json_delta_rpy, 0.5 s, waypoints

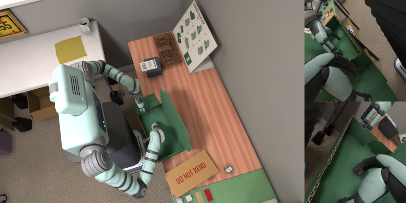R 324 -70 878, -1 -8 -100, 18 98 -8, 60, tips 12 3 104, 17 75 105, 5 76 105. L 273 115 903, -3 12 -99, -22 97 12, 49, tips 13 -8 105, 18 -70 105, 3 -70 105. Base. Camera 278 -418 2202, 6 39 -92, 96 -27 -5

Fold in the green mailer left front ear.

{"right": {"position": {"x": -0.4, "y": -2.5, "z": -5.9}, "rotation": {"roll": -1.1, "pitch": 0.6, "yaw": 0.1}, "grip": 0.77, "thumb": {"thumb_x": 0.1, "thumb_y": -0.1, "thumb_z": 0.0}, "index": {"index_x": 0.1, "index_y": -0.2, "index_z": 0.8}, "middle": {"middle_x": -2.0, "middle_y": 3.3, "middle_z": 1.9}}, "left": {"position": {"x": -18.3, "y": -62.2, "z": -2.1}, "rotation": {"roll": -0.1, "pitch": 0.0, "yaw": 0.0}, "grip": 0.62, "thumb": {"thumb_x": 0.1, "thumb_y": 0.0, "thumb_z": 0.0}, "index": {"index_x": 0.0, "index_y": -0.2, "index_z": 0.0}, "middle": {"middle_x": -0.2, "middle_y": -0.5, "middle_z": 0.0}}, "base": {"forward": 0.1, "left": 0.0, "turn_left": 0.0}}
